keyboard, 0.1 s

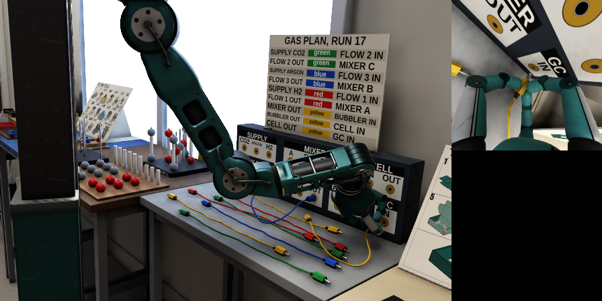R 391 406 1017, 65 69 30, 68 -37 -63, 11, tips 0 -19 137, 8 4 134, -12 7 137. Base. Camera 456, 1 22 98, 100 -3 0

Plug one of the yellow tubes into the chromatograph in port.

> d1 x11 thumb 0 2 -1 index -2 -1 -1 middle 1 -1 -1
